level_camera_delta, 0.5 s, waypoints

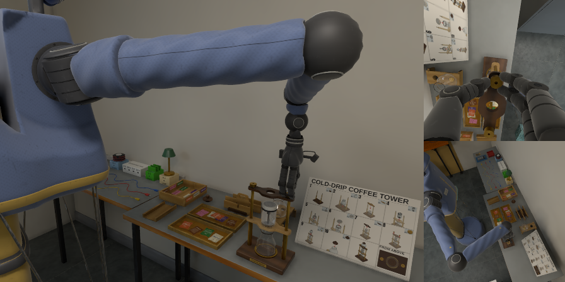R 297 425 941, 1 100 1, -53 1 -85, 15, tips 0 -19 176, 15 19 178, -15 17 177. Base. Camera 735, 1 25 97, 100 -2 0

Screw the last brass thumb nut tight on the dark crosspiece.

R501500497500607501486t500529485i500475489m500480491
